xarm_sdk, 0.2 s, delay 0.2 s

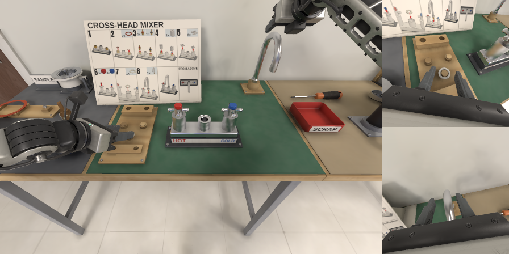R 710 -289 263, 84 -2 -55, -2 -100 0, 50. L 467 195 50, 69 -39 -62, -49 -87 0, 46. Base. Head -1 44. Camera 122 -1 398, 72 -1 -69, -2 -100 0
right.set_servo_cartesian([709.8, -289.1, 263.1, -180.0, -56.7, -1.4])
right.set_gripper_position(387)
left.set_servo_cartesian([467.3, 195.5, 49.6, 179.9, -52.0, -29.3])
left.set_gripper_position(359)
base.move(0.0, 0.0, 0.0)
head.move(-1.0, 43.9)

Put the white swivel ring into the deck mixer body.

right.set_servo_cartesian([710.0, -289.0, 263.2, -179.9, -56.7, -1.4])
left.set_servo_cartesian([479.2, 188.5, 32.5, 180.0, -51.9, -29.3])
base.move(0.1, 0.0, 0.0)
